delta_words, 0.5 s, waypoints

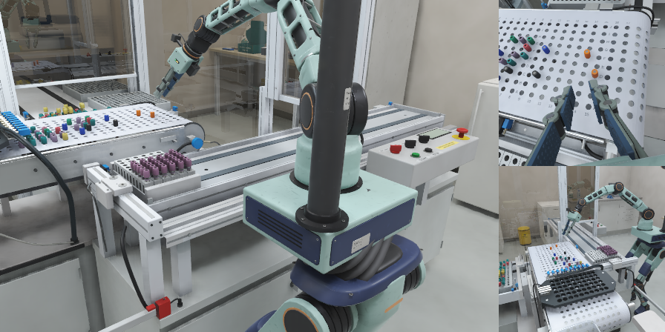R -291 300 1411, -59 75 29, 44 -1 90, 26. Base. Camera 472, 1 37 93, 100 -2 0

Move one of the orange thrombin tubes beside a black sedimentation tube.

R left 48 down 46 away 61 tipaway 2 tipleft 4 B500500500
